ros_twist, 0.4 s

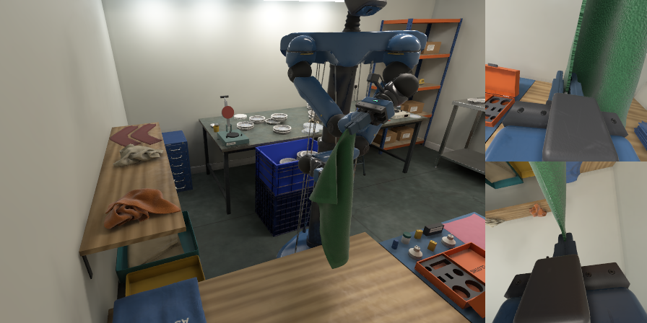R 657 -25 1415, 56 -68 -47, 78 63 3, 3. L 632 -3 1211, 79 61 10, 61 -79 -1, 14. Base. Camera 1466 -145 1676, -87 -23 -44, -25 97 -2

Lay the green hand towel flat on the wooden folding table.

right_twist: {linear: {x: 0.000, y: 0.000, z: 0.000}, angular: {x: 0.00, y: 0.00, z: 0.00}}
right_gripper: {position: 0.000}
left_twist: {linear: {x: 0.000, y: 0.000, z: -0.001}, angular: {x: 0.00, y: 0.00, z: 0.00}}
left_gripper: {position: 0.012}
cmd_vel: {linear: {x: 0.000, y: 0.000}, angular: {z: 0.000}}
